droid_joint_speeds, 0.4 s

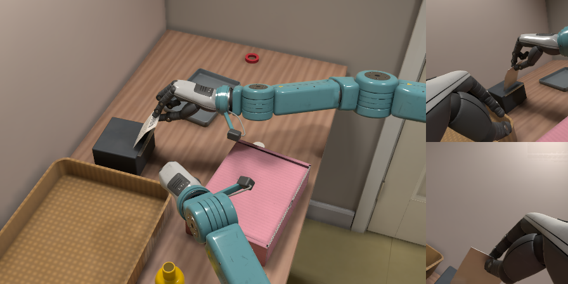R joints 103 6 -73 53 6 -31 75, 870 7 172, 70 28 -66, 67 8 74, 0, tips 16 39 123, 17 50 125, 6 43 68. L joints 105 45 -72 86 85 -41 32, 734 147 147, 16 -55 -82, -93 20 -31, 3, tips 15 -32 124, 16 -58 125, 6 -44 74. Torso joints 84. Base. Camera 392 782 960, 29 -66 -69, -91 -42 1

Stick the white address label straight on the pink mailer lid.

[-0.23, 0.35, 0.04, 1.31, -0.43, -0.97, 0.25, 1.00, 0.002, 0.004, 0.000, 0.001, -0.003, 0.000, 0.000, 0.000, -0.009, -0.02, 0.11, -0.01, 0.24, -0.07, 0.00, 0.21, 0.96, -0.002, 0.009, 0.003, -0.003, -0.015, 0.004, 0.000, 0.000, 0.005, -0.002, 0.000, 0.000, 0.000]
